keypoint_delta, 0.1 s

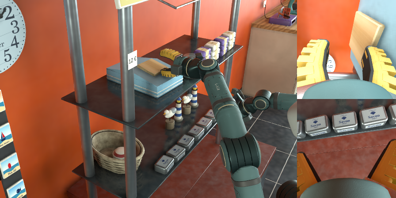R 355 772 1246, -61 67 42, 56 0 83, 87. L 61 463 1140, -77 9 64, 7 100 -6, 50. Camera 928, 0 48 88, 100 0 0

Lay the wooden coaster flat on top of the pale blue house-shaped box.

R500499499 L527490478501510500499490500
